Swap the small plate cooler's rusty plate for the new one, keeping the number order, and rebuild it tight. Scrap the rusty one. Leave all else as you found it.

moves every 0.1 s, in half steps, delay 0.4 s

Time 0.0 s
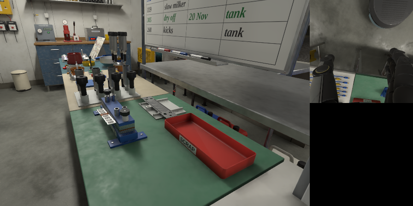C524 R420544258500600501439500579153t500408676i530590678m500590678r470590678e378367252

hold
B503500500
B512500500
B524500500
B536500500
B547500500
B556500500
B562500500
B567500500
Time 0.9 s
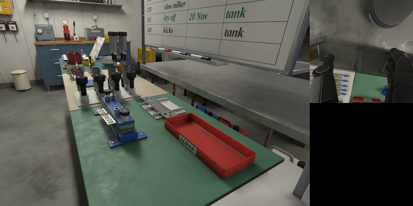C524 R425544261500600501439500579153t500408676i530590678m500590678r470590678e382366255

B569500500
B569500500
B565500501
B560500501
B553500500
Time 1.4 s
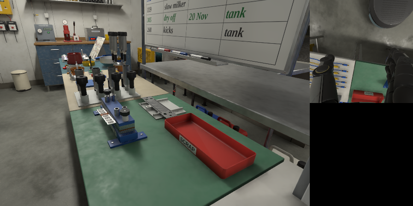C524 R447544278500600501439500579153t500408676i530590678m500590678r470590678e405367273

B544500500
B533500500
B520500500
hold
hold
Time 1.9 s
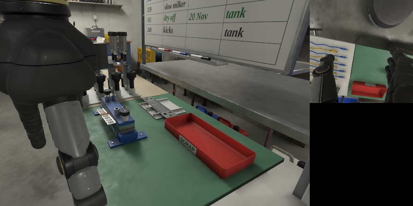C524 R473544298500600500439500579153t500408676i530590678m500590678r470590678e431367292

B500500500
Ri500503499r500503499
Ri500513494r500513494
Ri500520490r500520490
Ri500527483r500527483
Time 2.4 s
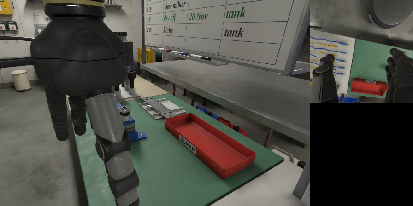C524 R480544303500600501439500579153t500408676i530590678m500590678r470590678e438367298

Ri500521485r500521485
Ri500513490r500513490
Ri500507494r500507494
hold
hold
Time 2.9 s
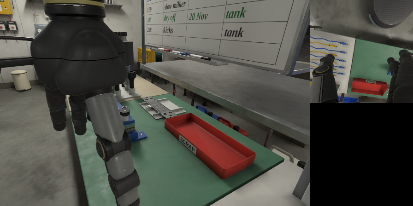C524 R480544303500600501439500579153t500407676i530615665m500590678r470615665e439366298

R500492502500502500500t500504500m500497500
R498478502500504500500t500507500m500493500
R497464513500508500500t500510500m500490500
R492456526500514500500t500510499m500490499
R487460552500522500500t500509499m500490499
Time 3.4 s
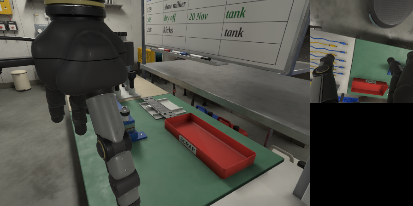C524 R480544303500600501439500579153t500408676i530625657m500590678r470625657e438367298

R480476576500526500500t500508500m500490500
R475490598500532500500t500507500m500490500
R472498611500536500500t500507500m500490500
R471498617500540500500t500507500m500489500
R469500618500540502500t500507500m500489500
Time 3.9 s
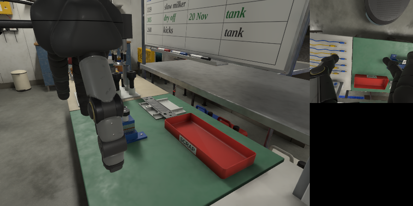C524 R478535311500600501450500586129t500422676i530625657m500574678r470625657e434360303

R471500615500542502500t500508499m500489500
R470500613500544500500t500508500m500489500
R470500613500546500500t500509500m500489500
R470500613500546500500t500509500m500489500
R472500611502546500500t500509500m500488500e468502602
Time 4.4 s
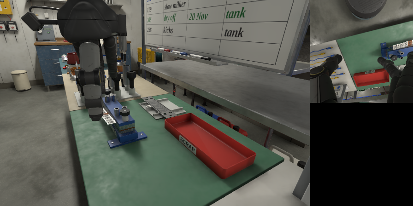C524 R471534339500600500482500598103t500432676i530625657m500558678r470625657e432356328

R471500609502546500500t500509500m500489500e463502601
R470498611500546500500t500509500m500495500e460504597
R470498613500546500500t500510500m500496500e456508594
R473502615500544500500t500511500
R470504613500544500500t500511500
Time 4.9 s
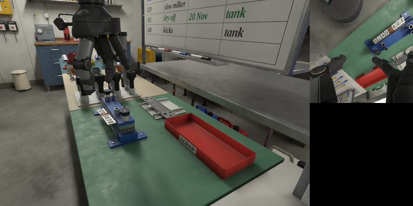C524 R464535365500600500520500598077t500443676i530625657m500542678r470625657e426356355

R469510618502544500500t500502499m500496499
R468518620502544500500t500501500m500499500
R470532620500542500500t500503500
R470542622500540500500t500505500
R472550611502534500500t500505500
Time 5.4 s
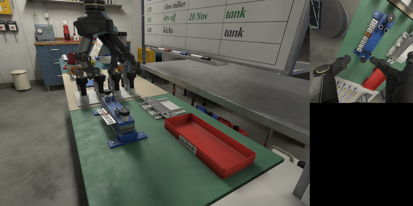C524 R456535398500600500561500579054t500458676i530625657m500535678r470625657e414358380

R476548594502526500500t500508498i500497503m500487497r500497503
R482538566502516500500t500502500i500500501m500501500r500500501e474542555
R489524541502508498500e479528535
R495510522502504498500r500501499e491512516
R497504507m500502500e501504504
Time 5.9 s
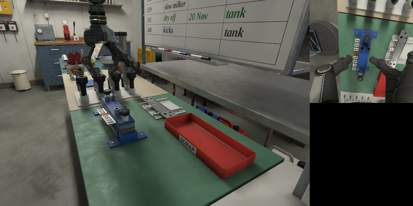C524 R448545427500600500585500553049t500462676i530625657m500534678r470625657e403370404

R500500502i500501499e504500499
hold
hold
hold
R502512502i500502498
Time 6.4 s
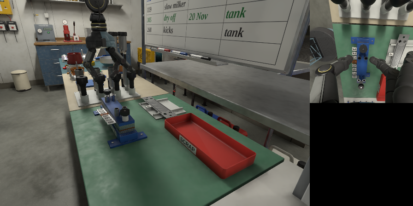C524 R446549435500600500588500547048t500463676i530624658m500534678r470624658e398376413

R503526503
R503542505
R504552507
R504556509500498502500
R502554510
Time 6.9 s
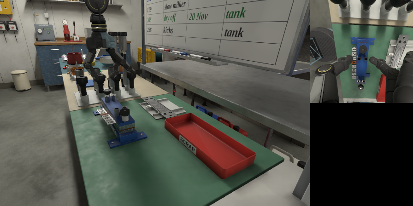C524 R446551436500600500588500548048t500463676i530623658m500534678r470623658e399377413

R504544507
R501532506
R501518504
hold
hold
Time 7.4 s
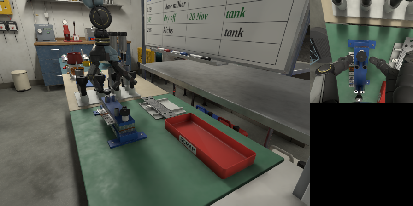C524 R447564438499600500587501549048t500463676i530623659m500534678r470623658e405388417

R500500498
hold
hold
hold
R532498489
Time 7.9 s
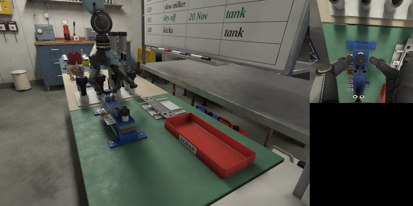C524 R447568439499600500587501548048t500463676i530623659m500534678r470623658e407392418

R562498482
R573500496
R561498523
R532498550t500504499
R504498565502500498500t500505499
R467500563t500503499
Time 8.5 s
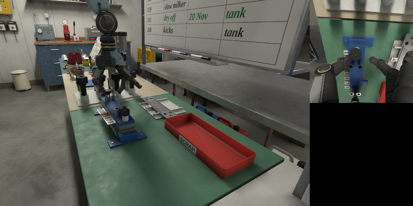C524 R454568436499600500587501548051t500460676i530623659m500534678r470623658e410392416

R442500544t500498501
R434502507t500494502e464486514
R444502472t500492502e484480500
R471502443t500490502e510478481
R503502430t500489502e532480470
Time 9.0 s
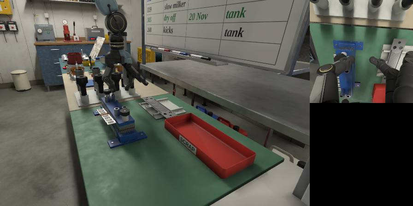C524 R458567448500600500587500549040t500471674i530623659m500534678r470623658e409397419

R539502436t500493501
R560500464
R558500501t500502500
R546498533t500504500
R520498553t500506499
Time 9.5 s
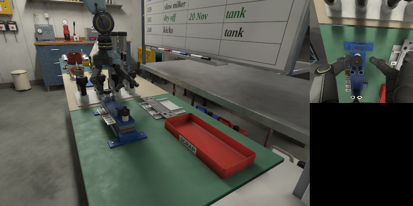C524 R450567439500600501588500548052t500459676i530623659m500534678r470623658e406393419

R490498566t500507499
R456500559t500504499
R432502536500502500500t500498501
R435502494t500494502
R452502460t500491502
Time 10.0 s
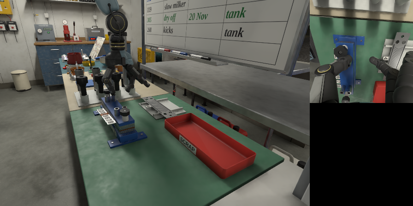C524 R462567442500600500587500549047t500464676i530623659m500534678r470623658e411396417

R484502438t500490502
R514502427t500490502
R547500444
R562500474t500501500
R554500512t500504499
